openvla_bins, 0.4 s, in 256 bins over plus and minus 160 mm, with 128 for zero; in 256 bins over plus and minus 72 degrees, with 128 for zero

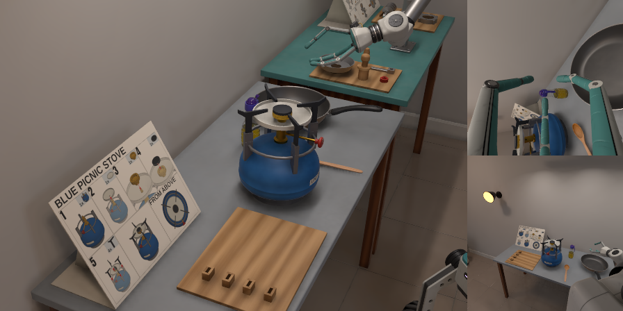R 260 -331 2074, -93 32 16, 35 90 26, 58, tips 0 -35 200, 31 17 199, -31 18 200. Base. Camera 1089, 1 -85 -53

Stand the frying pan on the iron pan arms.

172 181 168 141 146 126 84 128 128 128 128 128 128 128 128 128 128 128 128
